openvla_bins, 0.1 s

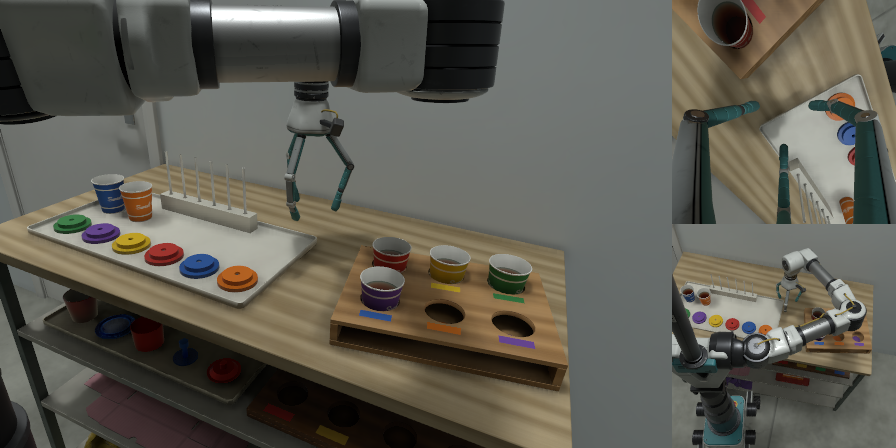R -52 -36 856, -4 90 43, -100 0 -9, 85, tips 0 -49 199, 43 25 199, -43 24 199. Base. Camera 478, 5 -90 -43

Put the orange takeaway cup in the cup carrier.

111 124 135 128 128 128 125 128 128 128 128 128 128 128 128 128 128 128 128
